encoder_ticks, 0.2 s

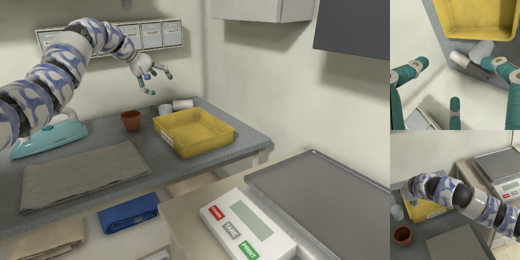R joints -26 20 25 13 1 -27 -90, 995 -438 1040, 50 -48 -72, 33 88 -35, 87, tips 0 -52 146, 45 26 146, -45 26 146. Torso joints 579. Camera -9 -560 1321, 89 -1 -45, -3 -100 -4
1755,2281,2337,2194,2063,1736,1024,87,0,-52,146,45,26,146,-45,26,146,579

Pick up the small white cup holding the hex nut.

1755,2281,2336,2193,2063,1737,1026,88,0,-52,146,45,26,146,-45,26,146,559
